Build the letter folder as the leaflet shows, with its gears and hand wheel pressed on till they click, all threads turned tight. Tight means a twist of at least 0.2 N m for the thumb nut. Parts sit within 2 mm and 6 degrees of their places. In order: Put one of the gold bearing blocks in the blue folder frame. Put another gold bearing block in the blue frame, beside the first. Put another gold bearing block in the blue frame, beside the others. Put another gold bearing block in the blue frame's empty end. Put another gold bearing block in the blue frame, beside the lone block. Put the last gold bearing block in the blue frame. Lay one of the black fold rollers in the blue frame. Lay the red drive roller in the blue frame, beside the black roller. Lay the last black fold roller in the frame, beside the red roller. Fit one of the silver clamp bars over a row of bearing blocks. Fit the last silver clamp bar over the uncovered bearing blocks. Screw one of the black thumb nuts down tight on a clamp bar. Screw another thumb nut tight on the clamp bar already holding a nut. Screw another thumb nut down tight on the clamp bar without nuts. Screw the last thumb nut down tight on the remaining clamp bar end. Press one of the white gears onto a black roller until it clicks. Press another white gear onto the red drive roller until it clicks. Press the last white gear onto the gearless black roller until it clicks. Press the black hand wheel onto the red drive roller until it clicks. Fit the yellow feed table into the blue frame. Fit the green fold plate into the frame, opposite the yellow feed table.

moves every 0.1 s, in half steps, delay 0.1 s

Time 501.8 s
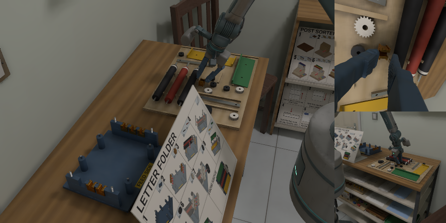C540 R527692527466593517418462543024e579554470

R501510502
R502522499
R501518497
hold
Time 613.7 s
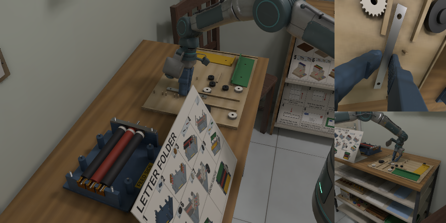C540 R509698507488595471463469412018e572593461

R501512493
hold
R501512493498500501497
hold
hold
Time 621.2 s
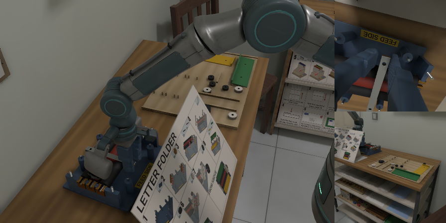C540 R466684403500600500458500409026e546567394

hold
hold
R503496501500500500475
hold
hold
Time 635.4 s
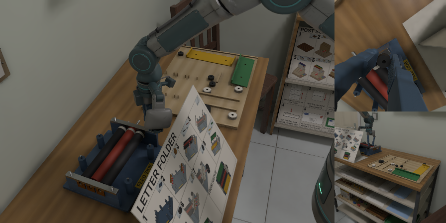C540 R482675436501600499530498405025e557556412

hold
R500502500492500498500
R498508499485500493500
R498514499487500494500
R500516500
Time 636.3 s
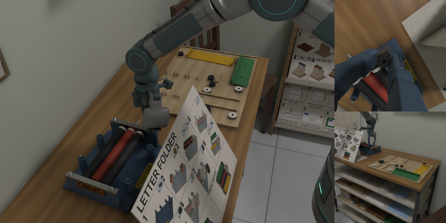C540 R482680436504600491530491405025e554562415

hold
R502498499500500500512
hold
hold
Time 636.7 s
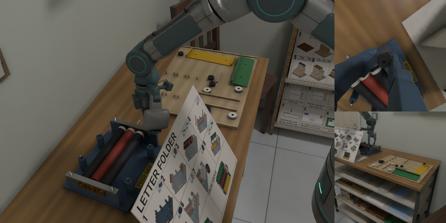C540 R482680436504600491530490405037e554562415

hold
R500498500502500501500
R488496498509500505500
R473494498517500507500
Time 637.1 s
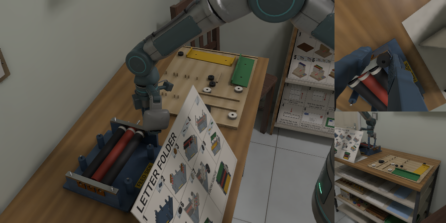C540 R482680436504600492530491405037e554562415

R469492499515498507500
R475494500
R482494511501500503500
R487494519
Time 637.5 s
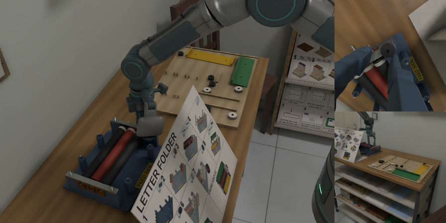C540 R476680435501600500531500405037e552563412

R494494530
R502494539
R514494540
R527496538
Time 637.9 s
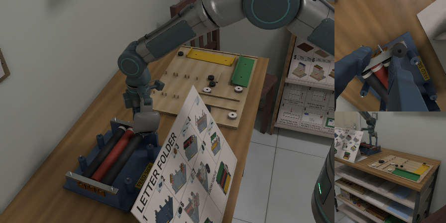C540 R474680441499600500531500405037e552565415

R541496528
R541496516
R547496498
R547496484
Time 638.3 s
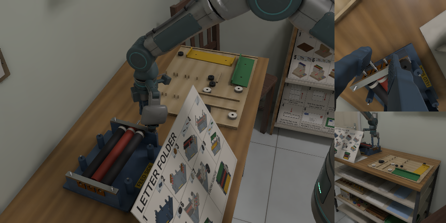C540 R481680447499600500530500405037e555561417

R536496472
R528498467
R517498461
R500498466
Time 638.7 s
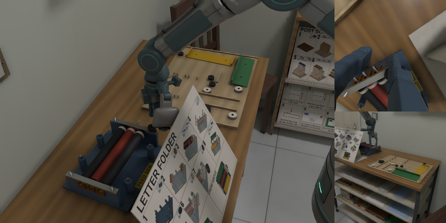C540 R487680443500600500530500405037e557557415

R488498477
R480498483
R459498483
R444498484
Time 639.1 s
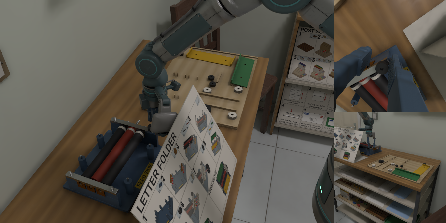C540 R485680438500600500531500405037e557557413

R449498489
R467498498
R480498508
R488498517
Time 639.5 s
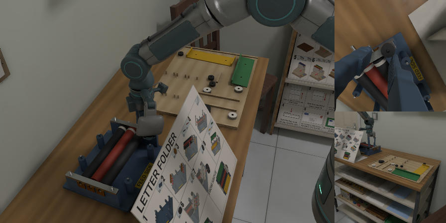C540 R476680436501600500531499405037e552563412

R493498529
R500498538
R514498540
R528498536
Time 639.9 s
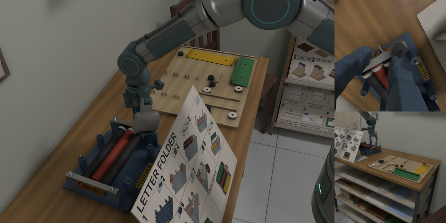C540 R474680441500600500531500405037e551565414

R540498526
R541496516
R546496500
R549496484
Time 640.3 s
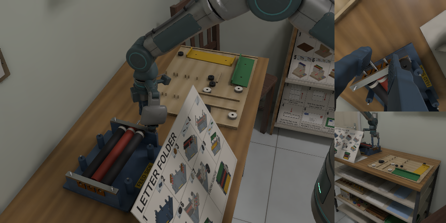C540 R481680447499600500530500405037e555561417

R539496471
R528498467
R515498461
R502498469
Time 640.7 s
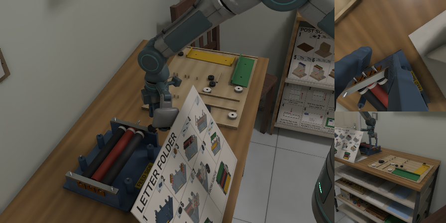C540 R488680442500600500530500405037e558556415

R488498477
R479498481
R460498481
R447498483
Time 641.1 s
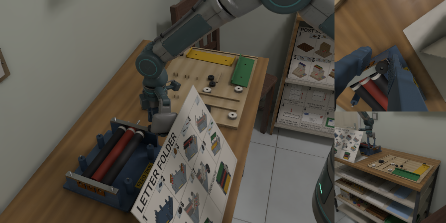C540 R485680438500600500531500405037e557557413

R466498482
R492498487498500499500
R518498495484500497500
R526498504471500493500
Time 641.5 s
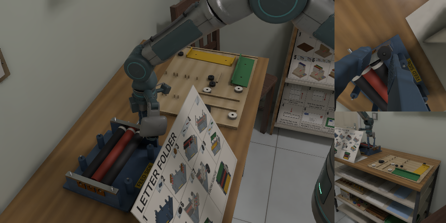C540 R480680434502600496531496405037e554561412

R518500508475500492500
R507500504489500497500
hold
hold
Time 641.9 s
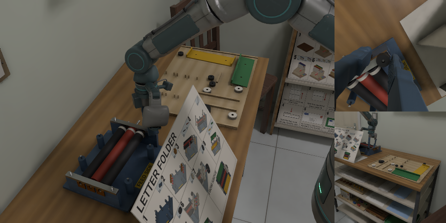C540 R482680435505599485531484406037e553564417

R502496499
hold
R504498499502500501500
R514496502517500505500
R521494506530500511500
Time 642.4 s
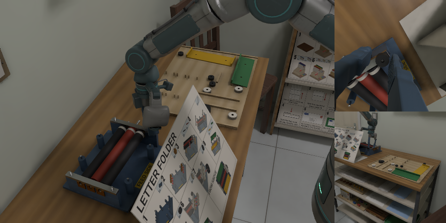C540 R482680435505599486530485406037e554563416

R519492508524500509500
R507494513
R489500509
R475498498
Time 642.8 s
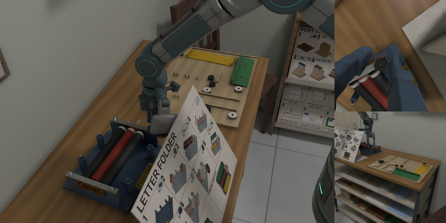C540 R485680437500600500530500405037e556557413

R466498493
R470498490502500501500
R482498490
R501498490497500501500
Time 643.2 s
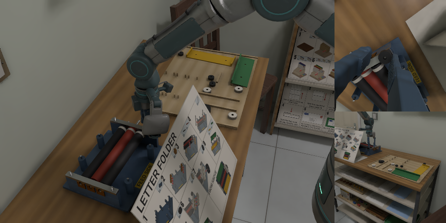C540 R479680435501600500530500405037e553561411

R518500497485500495500
R524500504471500491500
R517500507475500492500
hold
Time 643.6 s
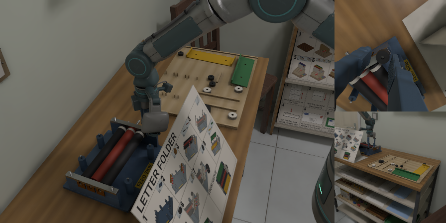C540 R482680435504599488530487406037e553563416

hold
R503496497
hold
R502498499500500500463
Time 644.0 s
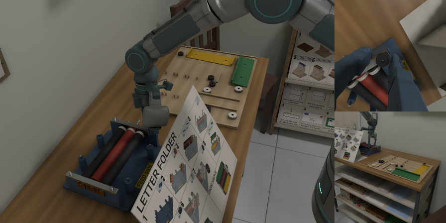C540 R482680435505599486530485406037e553564416

hold
hold
hold
hold
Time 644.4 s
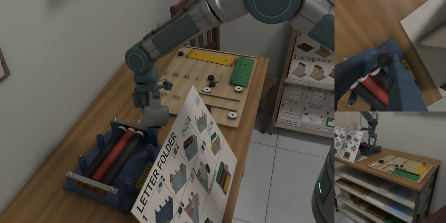C540 R482680436505599485530485406025e553564417

hold
R501496496500522500500
R495496496499562502500
R490496498500592502500
R490496499500604502500
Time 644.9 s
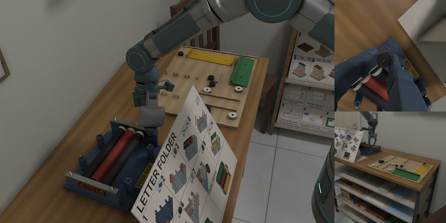C540 R481680436502599485513484402025e554563417

R490496501500606500500
R490496503500608500500
R491496504501608502500
R493496507501608502500
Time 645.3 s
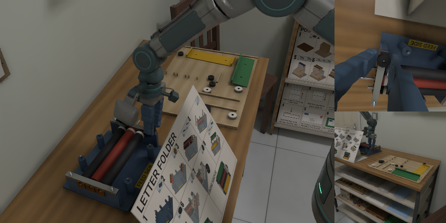C540 R479680437490599488437484424025e556559416

R495496509501608501500
R495496511501608503500
R497496512501608503500
R500496510502608502500
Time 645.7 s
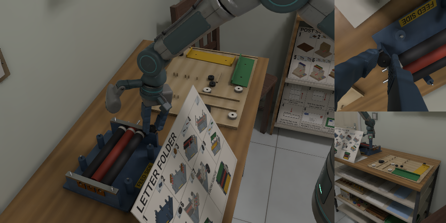C540 R478680439485599496404485477024e557557415

R502496508500588502500
R501496504500548502500
R501496502501516502500
hold
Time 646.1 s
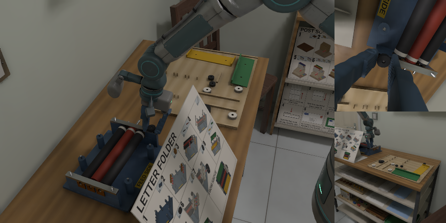C540 R478680441486599505407485533025e557556413

hold
R502496506500546500500
R506496510501592502500
R510498511501620502500
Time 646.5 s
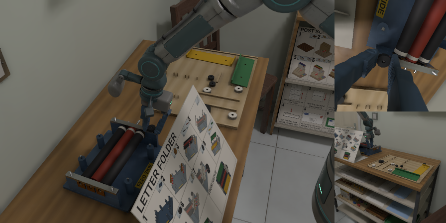C540 R478680441486599506410485542025e557556412

R511498507501618502500
R509498505503584500500
R506498501503538499500
R504500501502510501500
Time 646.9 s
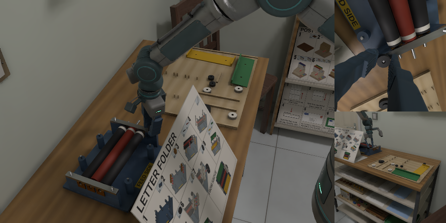C540 R479680443494599514462485591025e555558411

hold
hold
R502500501500500500510
hold
hold
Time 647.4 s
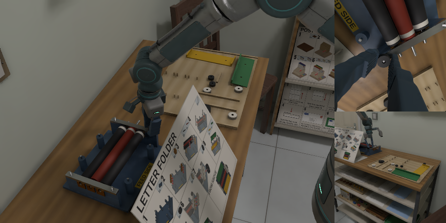C540 R479680443494599515466484593024e555558410

hold
hold
hold
R504492501
R503484503
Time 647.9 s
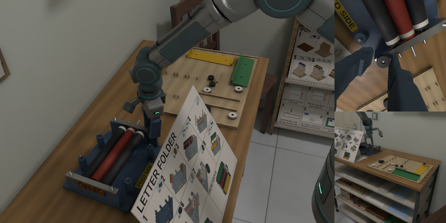C540 R479680443494599515466484593034e555558410

R501474503
R500464500
R502464501
R502476501
